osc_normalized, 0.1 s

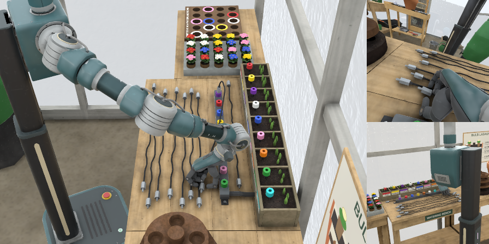R 380 -462 -5, -20 -31 -93, -84 55 0, 14, tips 18 26 106, 18 67 107, 7 43 75, -10 40 66, -21 40 59. Base. Camera -40 -1353 1192, 28 69 -67, 92 -40 -3

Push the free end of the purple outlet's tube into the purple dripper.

[0.000, 0.000, 0.000, 0.000, 0.000, 0.000, 0.69, 0.000, 0.000, 0.000, 0.000, 0.000, 0.000, 0.000, 0.000, 0.000, 0.000, 0.000, 0.000, 0.000, 0.000, 0.000, 0.000, 0.000, 0.000]
